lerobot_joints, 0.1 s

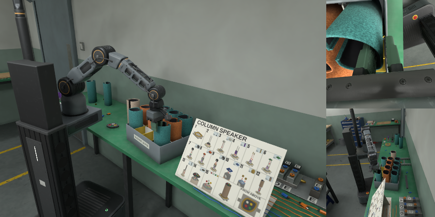R joints 86 46 78 0 56 22, 102 -548 197, 0 0 -100, -95 30 0, 20. Torso joints 572. Base. Camera -811 -1060 707, 83 43 -36, 47 -88 2
{"j1.pos": 85.6, "j2.pos": 46.4, "j3.pos": 78.1, "j4.pos": 0.1, "j5.pos": 55.6, "j6.pos": 21.7, "grip.pos": 21, "t1.pos": 571.9, "forward.pos": 0.0, "left.pos": 0.0, "turn_left.pos": 0.0}

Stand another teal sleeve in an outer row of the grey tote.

{"j1.pos": 85.3, "j2.pos": 43.0, "j3.pos": 78.2, "j4.pos": 0.1, "j5.pos": 58.9, "j6.pos": 21.8, "grip.pos": 36, "t1.pos": 571.9, "forward.pos": 0.0, "left.pos": 0.0, "turn_left.pos": 0.0}
